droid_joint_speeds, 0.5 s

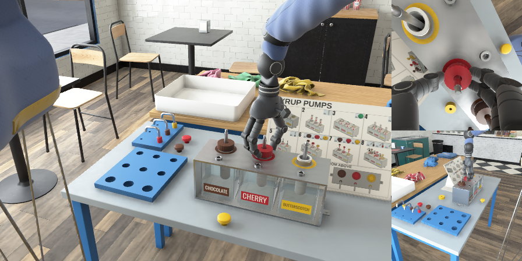R joints 87 80 -118 109 -62 -10 -16, 527 -606 179, -1 0 -100, -69 73 1, 46, tips 0 -35 176, 15 35 178, -15 34 178. Torso joints 927. Base. Camera -485 -648 727, 87 23 -44, 24 -97 -2

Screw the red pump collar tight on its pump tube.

[-0.08, 0.01, 0.09, 0.00, -0.02, -0.01, 1.76, 0.79, 0.000, 0.000, 0.000, 0.000, 0.000, 0.000, 0.000, 0.000, 0.000, -0.001, 0.000, 0.000, 0.000]
